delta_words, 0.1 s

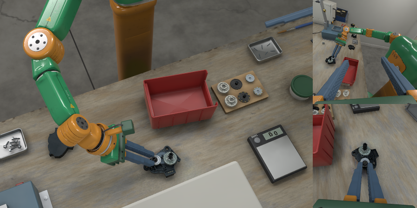R 17 958 354, 69 73 1, 1 0 -100, 12. L 249 661 590, -92 36 -15, -29 -37 88, 80. Camera 1896, 3 88 47, 100 -4 0

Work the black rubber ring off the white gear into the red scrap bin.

R right 1 up 4 ccw 1 tipleft 3 L right 0 tipaway 0
